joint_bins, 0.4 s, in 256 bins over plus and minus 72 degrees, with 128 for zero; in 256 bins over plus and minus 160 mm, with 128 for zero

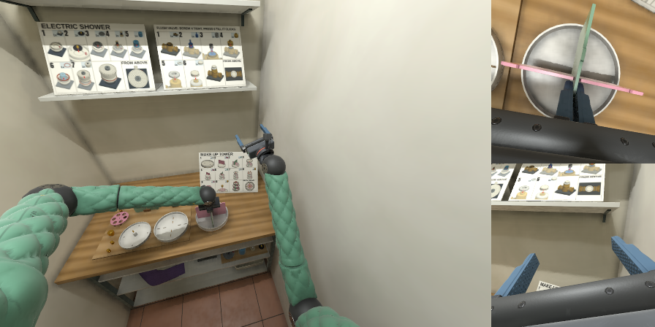R joints 21 -5 -18 117 17 -35 154, 816 47 1395, 85 48 24, 42 -87 26, 110. L joints 66 48 -99 104 -136 66 88, 749 264 924, 33 11 -94, 31 -95 0, 4. Torso joints 940. Base. Camera 152 12 1714, 80 6 -59, 8 -100 0

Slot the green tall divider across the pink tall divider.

128 128 128 128 128 128 128 255 128 128 128 128 128 128 128 55 128 128 128 128
